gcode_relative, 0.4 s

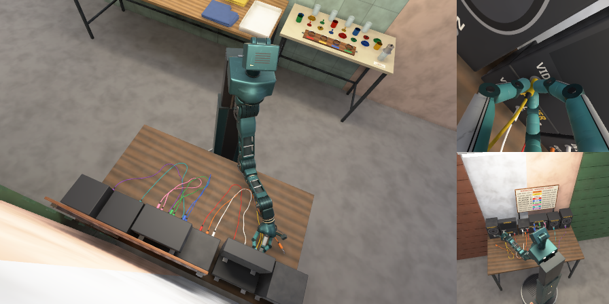R 711 62 132, 85 -38 -37, -19 -87 46, 8, tips 0 -14 152, 8 5 150, -12 7 152. Base. Camera 806 -231 1374, -46 12 -88, 6 99 11

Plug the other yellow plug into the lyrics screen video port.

G91 G1 X-12.0 Y6.3 Z15.4 A0.0 B0.0 C0.0 S14.0
M100 (thumb) 0.0 -5.2 -0.2
M100 (index) 3.4 2.3 -0.3
M100 (middle) -3.8 2.3 -0.2
M100 (base) 0.3 0.0 0.0
